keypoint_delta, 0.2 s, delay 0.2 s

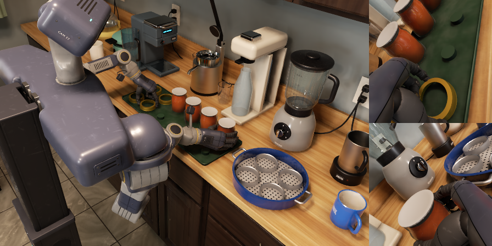R 184 779 1006, 56 31 77, 81 0 -59, 63, tips 15 7 125, 21 84 125, 4 86 125, -12 86 121, -28 82 109. L -148 812 1240, 0 100 1, -98 -1 19, 46, tips 15 -5 125, 15 -88 126, 6 -45 63, -10 -43 56, -22 -42 51. Base. Camera 841, 1 60 80, 100 -2 0

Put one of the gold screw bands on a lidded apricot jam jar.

R501494498509499493486499511t502539492i499478497m500486498r500495500l500498500 L501431500514500494485499507t501481499i501519499m500500500r500500500l501500500 B500500500
